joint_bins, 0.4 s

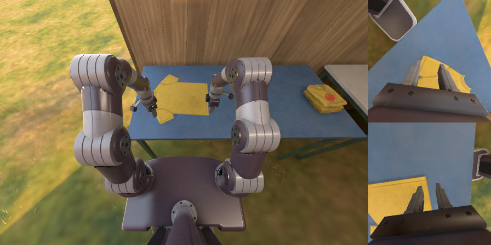R joints -2 32 20 89 0 39 -86, 488 -172 109, -1 0 -100, -100 2 1, 32. L joints 1 18 26 100 0 37 -49, 433 194 138, 0 0 -100, 74 67 0, 45. Torso joints 694. Base. Head 0 60. Camera 10 0 753, 50 0 -87, 0 -100 0

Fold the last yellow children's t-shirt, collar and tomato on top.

127 143 127 115 128 127 132 87 120 146 131 115 127 119 84 105 128 128 128 128 128 128
